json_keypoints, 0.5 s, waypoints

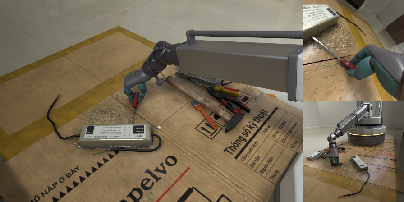R 848 -18 27, 3 -3 -100, 76 65 0, 17, tips 14 30 124, 23 62 123, 6 62 127, -13 63 118, -27 81 106. Camera 325 434 655, 51 -53 -68, -72 -69 0
{"arm": {"points": [845.3, -14.8, 147.1, 834.1, -30.3, 27.1, 862.5, -6.0, 27.2], "thumb": [14.2, 29.8, 124.5], "index": [22.8, 62.5, 122.8], "middle": [6.2, 61.9, 126.6], "ring": [-12.5, 63.1, 118.4], "little": [-27.3, 81.4, 106.4]}}

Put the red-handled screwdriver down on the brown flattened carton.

{"arm": {"points": [839.8, -18.8, 156.4, 844.5, -30.1, 36.6, 860.5, -16.1, 37.7], "thumb": [14.4, 49.7, 118.5], "index": [22.3, 54.5, 120.9], "middle": [5.6, 50.7, 122.8], "ring": [-12.6, 62.4, 118.4], "little": [-27.3, 81.3, 106.0]}}
